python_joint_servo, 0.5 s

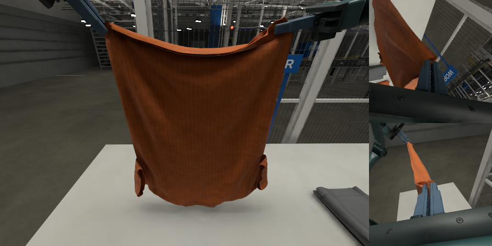R joints 117 49 -83 57 159 -81 118, 534 -230 1496, 18 96 -21, 98 -15 15, 3. L joints 123 38 -63 80 94 -100 -38, 495 184 1496, 61 -31 -73, 79 15 59, 3. Torso joints 500. Base. Head 0 28. Camera 121 0 1456, 88 0 -47, 0 -100 0
right.servo_j([2.043, 0.852, -1.443, 0.987, 2.772, -1.408, 2.060])
right.gripper.move(0.003)
left.servo_j([2.141, 0.671, -1.098, 1.401, 1.647, -1.741, -0.665])
left.gripper.move(0.003)
torso.move(0.500)
base.move(0.000, 0.000, 0.000)
head.move(0.001, 0.488)

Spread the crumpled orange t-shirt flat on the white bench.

right.servo_j([2.012, 0.864, -1.343, 0.990, 2.571, -1.319, 2.174])
right.gripper.move(0.001)
left.servo_j([2.154, 0.641, -1.083, 1.434, 1.699, -1.756, -0.444])
left.gripper.move(0.000)
